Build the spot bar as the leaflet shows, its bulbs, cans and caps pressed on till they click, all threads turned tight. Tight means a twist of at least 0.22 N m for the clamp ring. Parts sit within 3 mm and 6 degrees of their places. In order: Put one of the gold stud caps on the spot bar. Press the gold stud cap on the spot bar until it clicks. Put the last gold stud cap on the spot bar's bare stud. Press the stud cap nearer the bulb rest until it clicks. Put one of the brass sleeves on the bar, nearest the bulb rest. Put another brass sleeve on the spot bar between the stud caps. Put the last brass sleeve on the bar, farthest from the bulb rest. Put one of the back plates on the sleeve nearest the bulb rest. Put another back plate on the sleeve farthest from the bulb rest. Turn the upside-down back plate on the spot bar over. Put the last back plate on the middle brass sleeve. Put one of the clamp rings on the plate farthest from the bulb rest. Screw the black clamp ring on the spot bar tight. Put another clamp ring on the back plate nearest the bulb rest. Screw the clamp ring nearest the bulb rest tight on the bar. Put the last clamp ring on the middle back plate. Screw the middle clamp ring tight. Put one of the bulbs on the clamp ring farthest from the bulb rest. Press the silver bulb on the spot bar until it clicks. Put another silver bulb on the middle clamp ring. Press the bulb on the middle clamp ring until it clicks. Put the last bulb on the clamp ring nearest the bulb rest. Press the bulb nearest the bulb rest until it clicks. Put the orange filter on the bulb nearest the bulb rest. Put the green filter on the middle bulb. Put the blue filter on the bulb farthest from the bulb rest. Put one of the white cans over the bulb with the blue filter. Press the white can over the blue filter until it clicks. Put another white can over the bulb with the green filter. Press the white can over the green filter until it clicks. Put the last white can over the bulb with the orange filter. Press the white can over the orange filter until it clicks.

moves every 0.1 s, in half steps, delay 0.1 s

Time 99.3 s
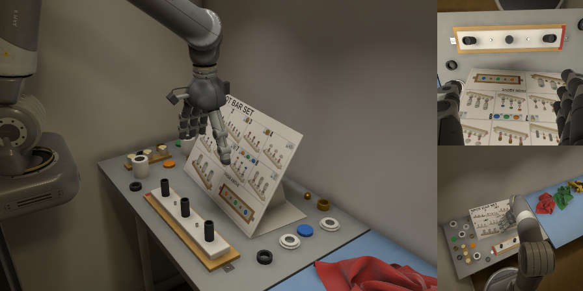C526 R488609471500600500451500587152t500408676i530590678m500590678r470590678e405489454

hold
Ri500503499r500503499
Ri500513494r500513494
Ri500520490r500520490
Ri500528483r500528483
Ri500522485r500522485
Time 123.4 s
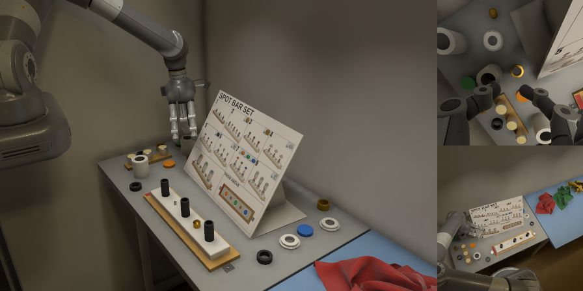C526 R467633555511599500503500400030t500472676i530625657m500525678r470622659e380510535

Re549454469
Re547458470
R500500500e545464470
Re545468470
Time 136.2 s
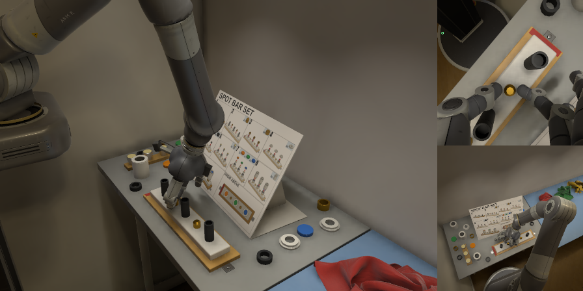C526 R465652472468593515534496594023t500475676i530602673m500522678r470603672e459498430

R501482502496498501500t500499500i500513491m500501500r500513490
R500482500497498503500t500505500i500511491m500496500r500511491
R500486500r500507494
R502490501498500501500
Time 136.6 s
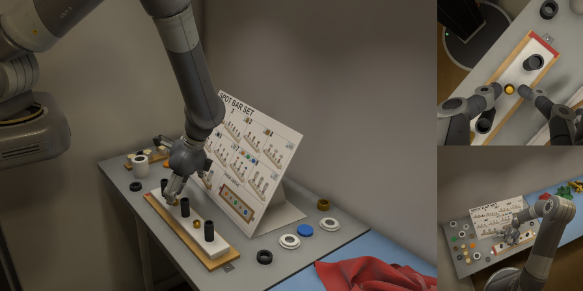C526 R465648472467593513533499594024t500475676i530620660m500522678r470621660e457495432

Rt500505500m500496500
R500500500t500505500i500501500m500496500
R500504500t500505500m500496500
R500508500t500505500m500496500
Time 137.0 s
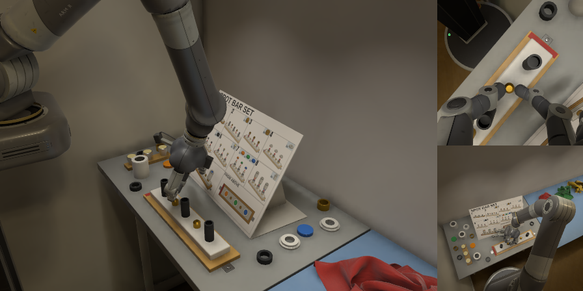C526 R465647472466593512533500594012t500482676i530625656m500517678r470625657e457494432

R498510501t500505500m500496500
R498510501t500505500m500496500
R500510500t500505500m500496500
R499512498t500504500m500496500
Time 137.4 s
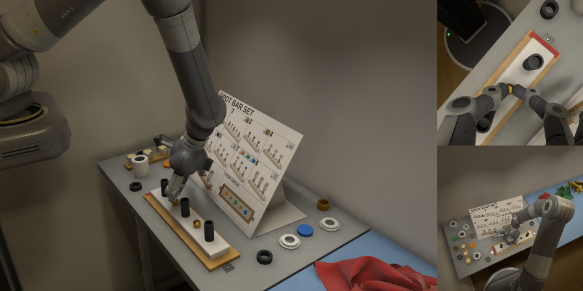C526 R465649472466593512533500594002t500487676i530625657m500512678r470625657e458496433

R499512498t500501500m500499500
R500514500t500509496i500497502m500485493r500496504
R500518500t500516491i500494505m500472485r500493506
R500518500t500521489i500493506m500465480r500493506
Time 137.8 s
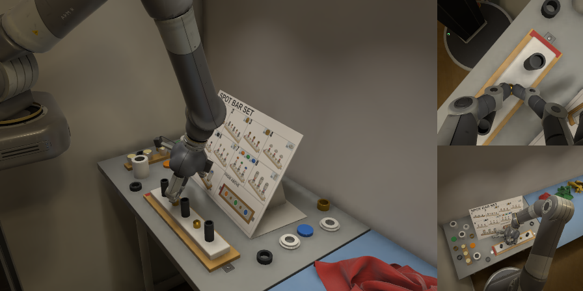C526 R465650472466593512533500594000t500490675i530624658m500512678r470624657e458496433

Rt500521489i500492506r500492506
Ri500492506r500492506
Ri500492506r500492506
Ri500492505r500492505
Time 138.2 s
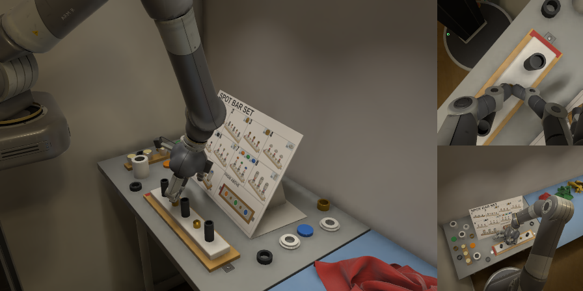C526 R464650472466593512533500594000t500491674i530615665m500512678r470615665e459497433

R502512499t500518490m500467481
R502502501t500505496i500502498m500482490r500502498
R501488504499498498500t500484501i500513491m500507498r500513491
R503474510499494496500t500473502i500517488m500522500r500514490
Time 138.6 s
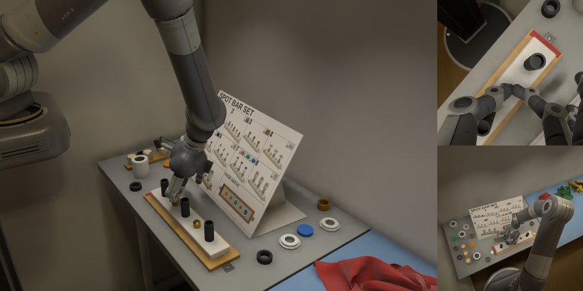C526 R465650472466593512533500594000t500491674i530608669m500512678r470608669e458496433

R502468522498488494500t500473502i500512491m500526502r500512491
R505472544497474490500t500482501i500506495m500519502r500507494
R507478567496458487500t500492500m500507501
R501486589499440482500
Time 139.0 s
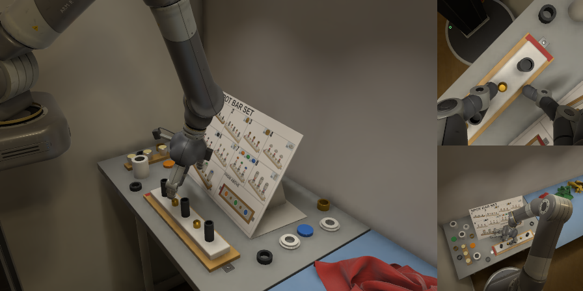C526 R466644477470595507522500598044t500466676i530624658m500533678r470623658e455491439

R491494605502428479500
R478498611503424480500
R469500615506422484500
R464502614507424488500
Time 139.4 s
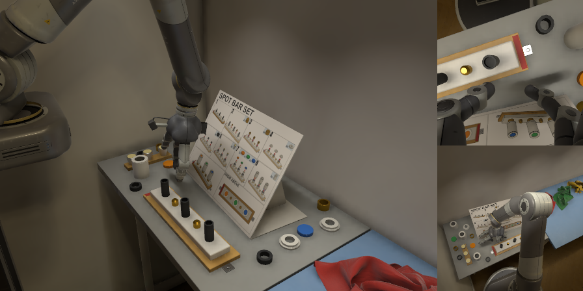C526 R464642499483598495471500596048t500463676i530624657m500534678r470625657e452488460

R461504611509424489500
R461506609510424491500
R461506609508426493500
R461506611509426495500
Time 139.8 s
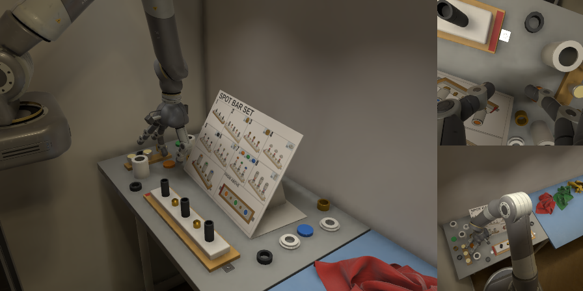C526 R456643524495600495421499562048t500463676i530624657m500534678r470625657e449490477

R461508609510426497500e505534546
R460510607510426499500
R464512604510428499500
R468516597510436499500
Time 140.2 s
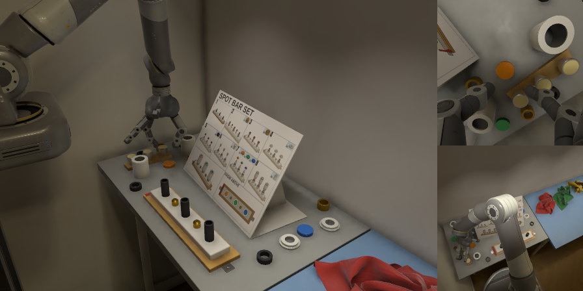C526 R448645549499600500400499508048t500463676i530624657m500534678r470625657e450498489

R471518587508444500500
R478516569506456500500
R484514553506468500500
R490510536504478501500
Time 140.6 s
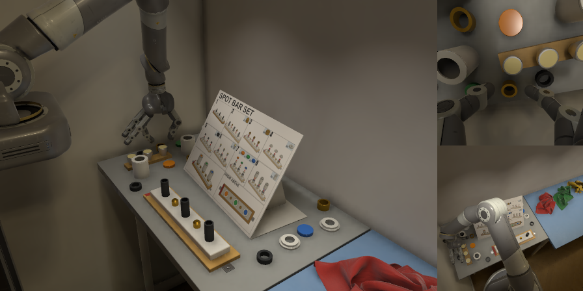C526 R441649569498600504406499465048t500463676i530624657m500534678r470625657e450508498

R493506521502488501500
R498502509
R501500502502500499500
hold
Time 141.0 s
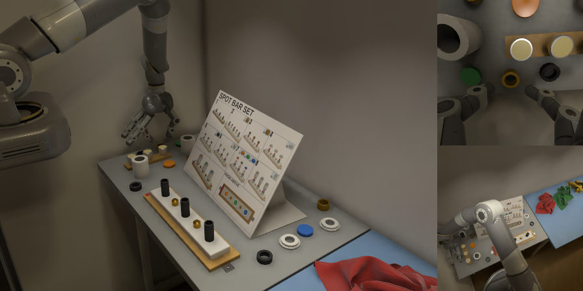C526 R440650574497600506411500455048t500463676i530624657m500534678r470625657e451512501

hold
R499508498
R499518498
R500532500
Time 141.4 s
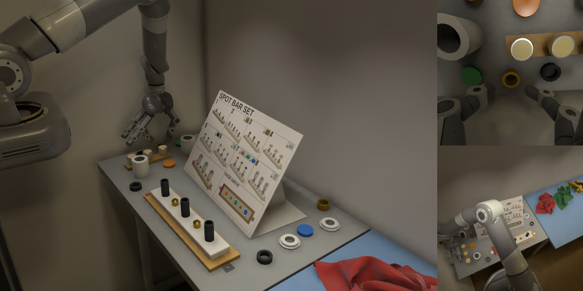C526 R440651574497600506411500455048t500463676i530624657m500534678r470625657e451512501

R500540500
R500534500
R500522500
R499510498
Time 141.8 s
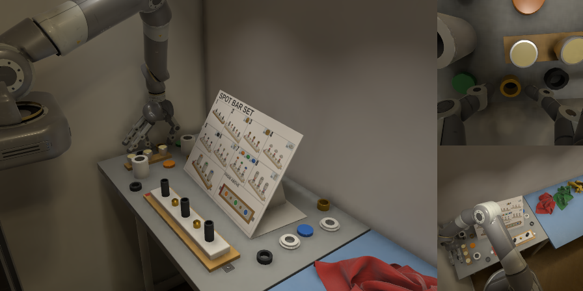C526 R440658574497600506411500455048t500463676i530624657m500534678r470625657e451517504

R499504498
hold
Rt500504500m500495500
Rt500512500m500488500
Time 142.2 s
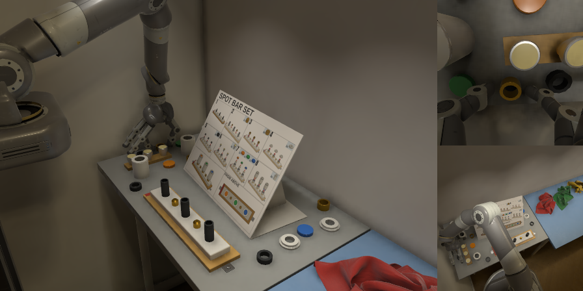C526 R440660574497600506411500455048t500463676i530624657m500534678r470625657e451518504

hold
Rt500503500m500495499r500499501
Rt500505498i500497503m500490496r500494505
Rt500509496i500493506m500483493r500493506
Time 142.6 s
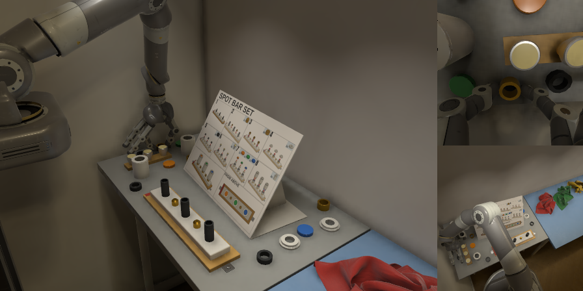C526 R440660574497600506411500455033t500470676i530624657m500526679r470624657e451518504

Rt500511496i500492507m500483494r500492506
Rt500513496i500492506m500482494r500492506
Rt500512497i500492506r500492506
Ri500492506r500492505
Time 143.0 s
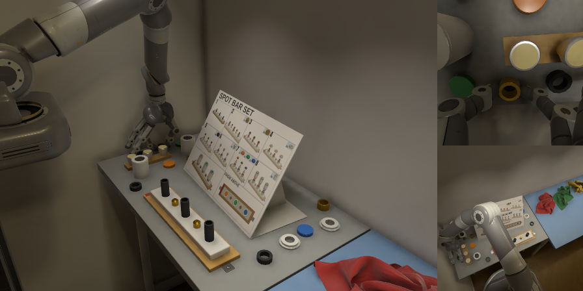C526 R440660574497600506411500455030t500472675i530615665m500525677r470615665e451518504

Ri500492505r500492505
R500496500i500494504r500492505
R500488500i500497502r500492505
R500474500i500496502r500492505
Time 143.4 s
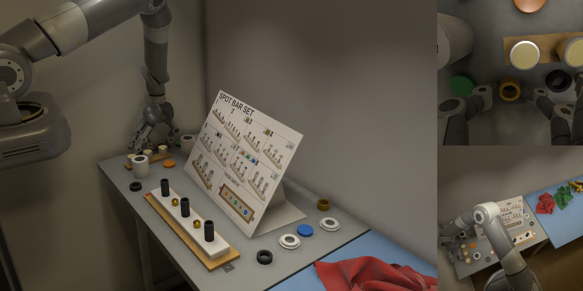C526 R440659574497600506411500455030t500472675i530607671m500525677r470605671e451518504

R499452498i500497502r500492504
R500430494500504500500
R505416480500518500500i500497501
R507414458498536501500i500499500r500497501
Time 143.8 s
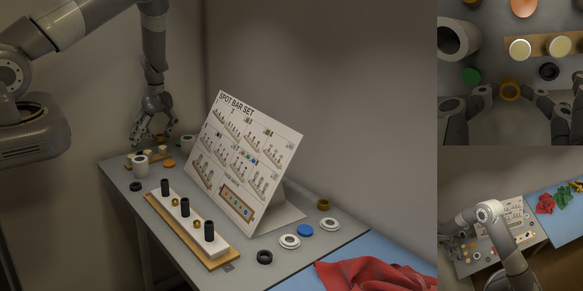C526 R440647573497600507409501458030t500472675i530604673m500525677r470597675e450510500

R510428435501556502500e484422438
R517446414501572502500i500497501
R520468398498580501500
R518488391498584501500i500495502
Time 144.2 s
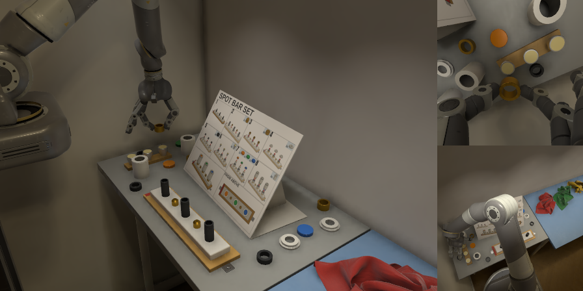C526 R443633557500600508400500503030t500472675i530601674m500525677r470594676e446492487

R518498389498586501500i500495502
R522498388498586501500
R522500388498586501500
R520500388500586500500
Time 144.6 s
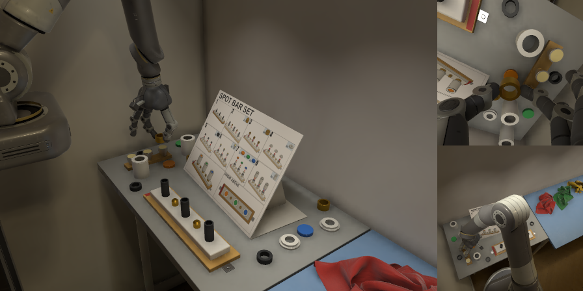C526 R447632532505600506423500564030t500472675i530595676m500525677r470594676e437480479

R520500388500586500500
R520500388498586501500
R522500389498586501500
R521500392498584501500
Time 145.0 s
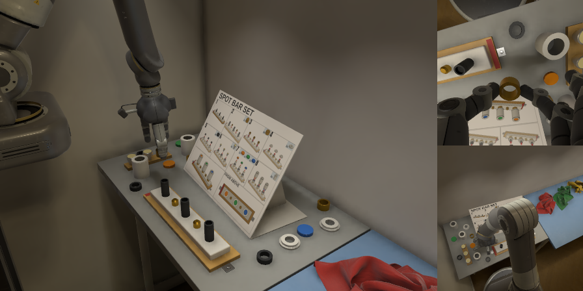C526 R452632507507600502480499598030t500472675i530595676m500525677r470594676e429472473

R516506406498576501500
R513512423498566501500
R510516449498546501500
R506516471498528499500
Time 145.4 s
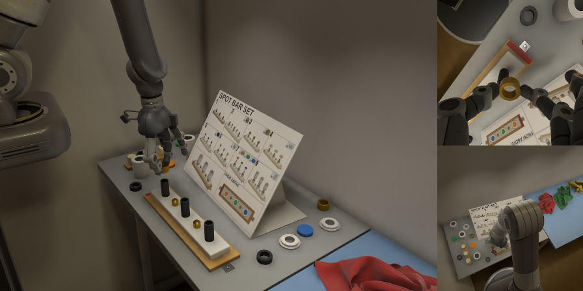C526 R455634487506600498535500594030t500472675i530595676m500525677r470594676e428471469

R502508487498512499500
R499502498500502500500
hold
hold
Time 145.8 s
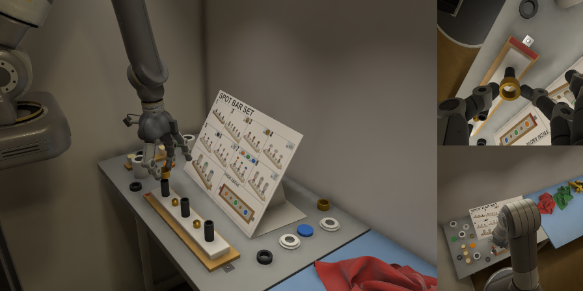C526 R455636485506600497543500590030t500472675i530595676m500525677r470594676e429472471

R500500500
R498504501498500501500
R498508501
R499510502
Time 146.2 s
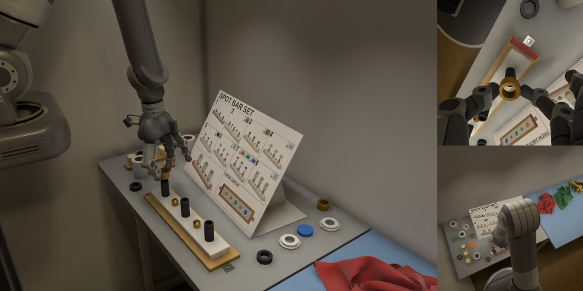C526 R455637485506600496543501590030t500472675i530595676m500525677r470594676e430472471

R501508502
R500508500
R500508500
R500506500
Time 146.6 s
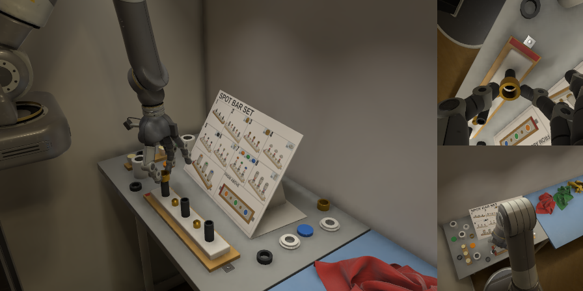C526 R455639485506600496543501590030t500472675i530595676m500525677r470594676e431474474

R500504500
R500504500
R500504500
R500504500
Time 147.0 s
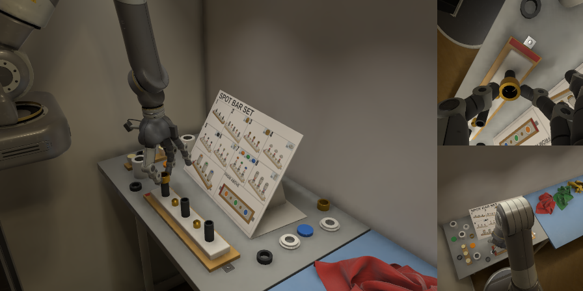C526 R455640485506600496543501590030t500472675i530595676m500525677r470594676e432475475

R500508500
R500510500
R500510500
R500510500t500512496m500483495
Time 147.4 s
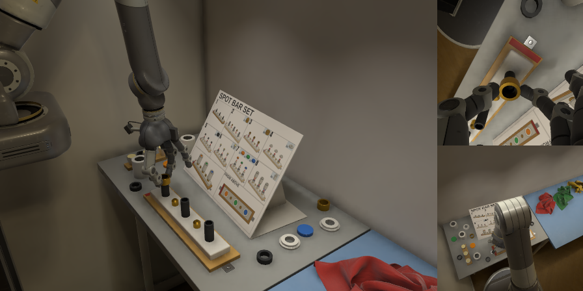C526 R455642485506600496543501590030t500472675i530595676m500525677r470594676e433476477

R500510500
R500510500
R498512501
R500512500
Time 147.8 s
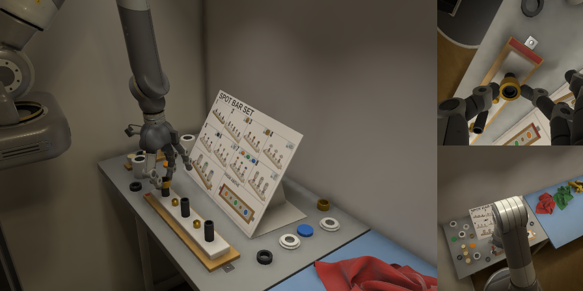C526 R455644485506600496543501590030t500472675i530595676m500525678r470594676e434478479

R500510500
R500510500
R500510500
R500510500
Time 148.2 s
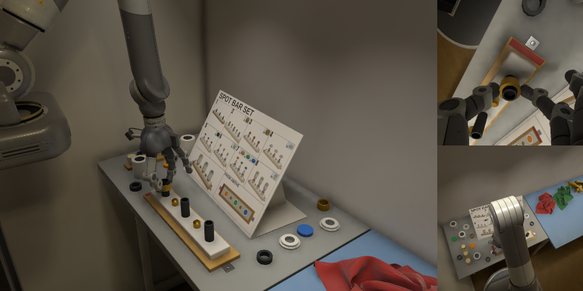C526 R455647485506600496543501590030t500472675i530595676m500525678r470594676e435480482

R500510500
R500510500
R500510500
R500510500
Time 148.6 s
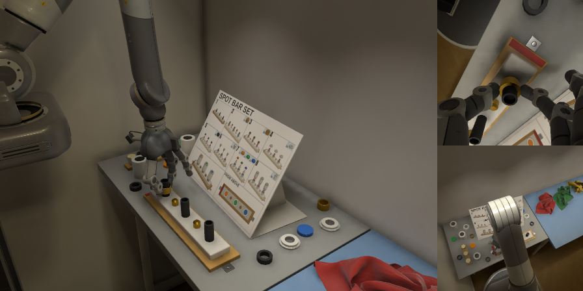C526 R455649485506600496543501590030t500472675i530595676m500525678r470594676e436482485

R498510501
R498512501
R500510500
hold
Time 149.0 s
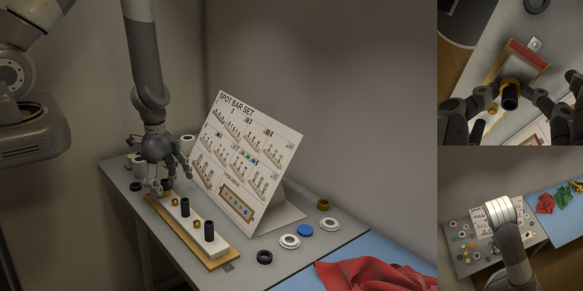C526 R455652485506600496543501590030t500472675i530595676m500525678r470594676e437485487

hold
Rt500509497m500486495
Rt500503499m500494499
Rt500499500m500501500
Rt500498500m500502500
Rt500497500m500503500
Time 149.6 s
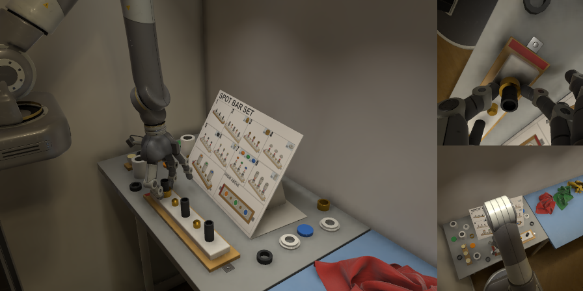C526 R455652485506600496543501590032t500471675i530595676m500526678r470594676e438485488

Rt500496500m500504500
Rt500495500i500513493m500506500r500514493
Ri500517491m500504500r500520489
Ri500517490r500520488
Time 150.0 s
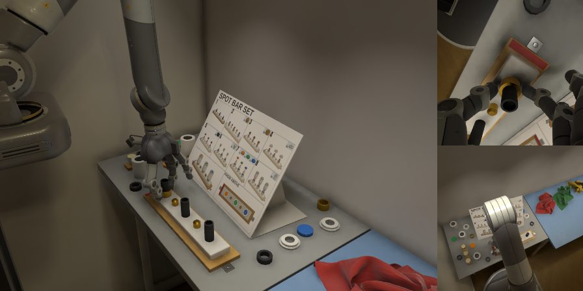C526 R455652485506600496543501590040t500467675i530597675m500530678r470597675e438485488

Ri500515489r500516489
Ri500513490r500512491
Rr500508493
Rr500504496
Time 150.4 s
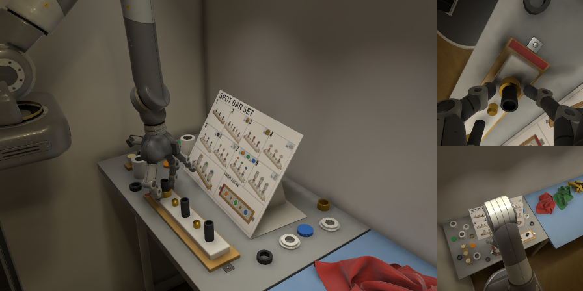C526 R455652485506600496543501590044t500465675i530618662m500532678r470620661e438485488

Ri500503498r500502498
Ri500502498
Rt500498501m500502500
R500488500
